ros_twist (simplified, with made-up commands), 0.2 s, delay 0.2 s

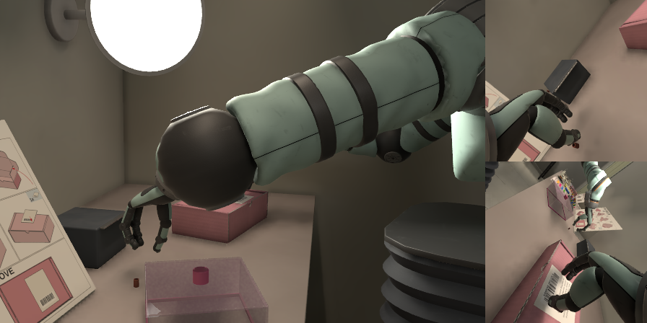R 567 -98 872, 21 3 -98, 3 100 4, 40, tips 13 13 105, 18 65 105, 4 66 105. L 532 245 842, 5 2 -100, -98 -19 -5, 23, tips 12 -21 104, 18 -57 105, 3 -57 105. Base. Camera -13 806 1120, 53 -83 -17, -84 -54 3

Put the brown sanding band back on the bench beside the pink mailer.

right_twist: {linear: {x: -0.040, y: -0.153, z: 0.031}, angular: {x: 0.33, y: 0.06, z: -0.59}}
right_gripper: {position: 0.044}
right_thumb: {thumb_x: 0.000, thumb_y: 0.000, thumb_z: 0.000}
right_index: {index_x: 0.000, index_y: 0.000, index_z: 0.000}
right_middle: {middle_x: 0.000, middle_y: 0.000, middle_z: 0.000}
left_twist: {linear: {x: -0.007, y: 0.036, z: -0.082}, angular: {x: 0.01, y: 0.03, z: 0.04}}
left_gripper: {position: 0.023}
left_thumb: {thumb_x: 0.000, thumb_y: 0.000, thumb_z: 0.000}
left_index: {index_x: 0.000, index_y: 0.000, index_z: 0.000}
left_middle: {middle_x: 0.000, middle_y: 0.000, middle_z: 0.000}
cmd_vel: {linear: {x: 0.000, y: 0.000}, angular: {z: 0.00}}
